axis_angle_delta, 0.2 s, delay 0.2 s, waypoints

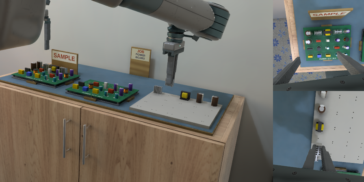R 682 -359 94, 0 0 -100, -99 13 0, 18. L 617 283 169, 0 0 -100, 0 -100 0, 128. Base. Camera -573 -622 446, 90 30 -31, 33 -94 8

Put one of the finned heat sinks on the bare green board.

right position: -1.8 9.4 2.4; rotation: -0.43 0.87 0.25 0.1; gripper: 1.4
left position: 0.0 0.1 0.0; rotation: -0.66 -0.75 0.00 0.1
base: 0.0 0.0 0.0
